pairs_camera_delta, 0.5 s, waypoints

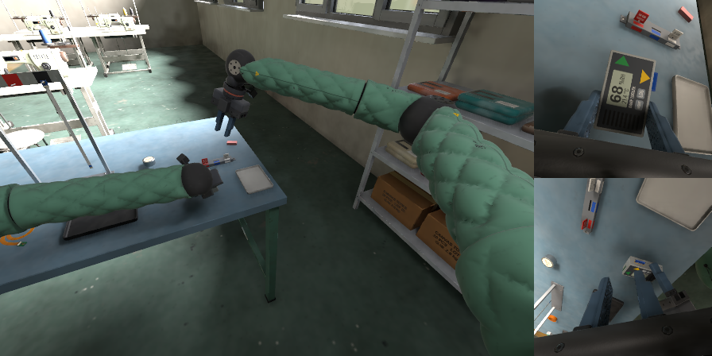R -147 -160 792, -35 76 55, 82 53 -21, 29. L -203 25 811, -10 10 99, 90 -41 13, 55. Camera 579, 0 -79 -62

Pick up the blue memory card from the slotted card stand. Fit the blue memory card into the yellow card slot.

R: position x=+0 y=+0 z=+0 | L: position x=-6 y=+13 z=+1 rotation rx=-10.6 ry=+7.7 rz=+15.6 grip=-15
